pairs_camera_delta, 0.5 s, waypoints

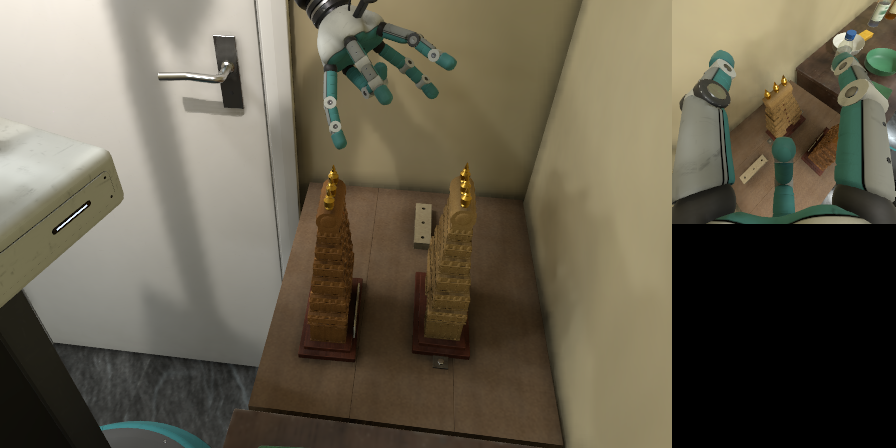R 79 -164 772, 54 84 -8, -69 50 52, 119, tips 0 -92 146, 86 -28 147, 53 73 147, 12 -17 93, -86 -27 147. Base. Camera 753, 0 -74 -67

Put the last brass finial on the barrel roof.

done
